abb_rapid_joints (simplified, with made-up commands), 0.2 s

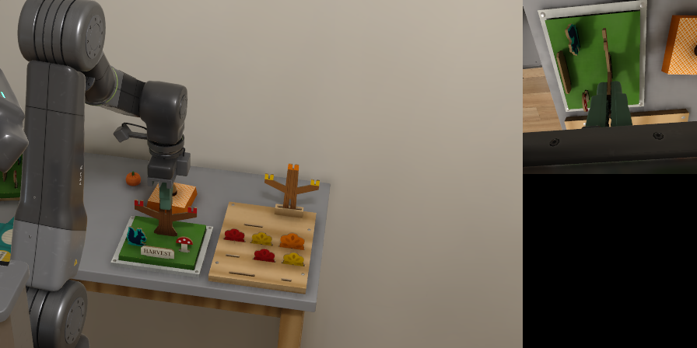R joints 6 28 98 0 54 -96, 472 -112 89, 0 0 -100, 100 -1 0, 3. Torso joints 394. Base. Camera -857 -395 1102, 82 6 -57, 12 -99 6
MoveAbsJ [6.4,27.9,97.7,0.0,54.2,-95.5], v10, fine, tool0;
g_MoveTo 2.6;
Set_torso [394.2];
Set_base [0.0,0.0,0.0];

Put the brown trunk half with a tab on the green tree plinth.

MoveAbsJ [6.4,28.1,97.6,-0.1,54.2,-95.5], v10, fine, tool0;
g_MoveTo 19.6;
Set_base [0.0,0.1,0.0];
